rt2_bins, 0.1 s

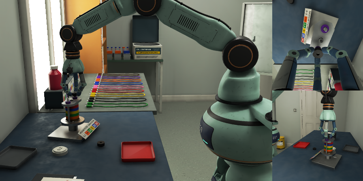R 617 -207 174, 0 0 -100, 86 -51 0, 23, tips 0 -19 147, 17 11 146, -17 9 146. Base. Camera 416 1029 516, -5 -96 -26, -100 5 0

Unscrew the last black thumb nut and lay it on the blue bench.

0 128 128 128 128 128 170 240 128 128 128 128 128 128 128 128 128 128 128 128
